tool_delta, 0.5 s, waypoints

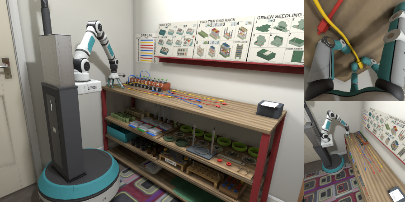R -364 395 1888, 0 100 0, -79 0 -61, 38, tips 0 -27 132, 111 -36 131, 16 22 132, -16 22 132, -113 -36 129. Base. Camera 1173, 1 27 96, 100 -2 0

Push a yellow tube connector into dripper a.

R500500503500500500465t500520490i496501503m489484492r511484492l506502505 B500500500
